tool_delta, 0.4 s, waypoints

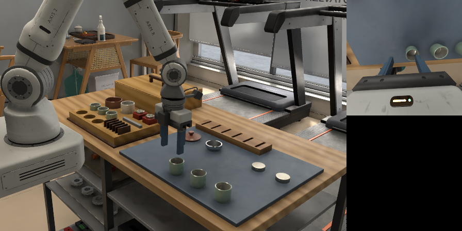R 7 464 978, -1 100 1, 66 1 -75, 60. Base. Camera 554, 1 35 94, 100 -2 0

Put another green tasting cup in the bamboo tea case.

R498527513499500500500
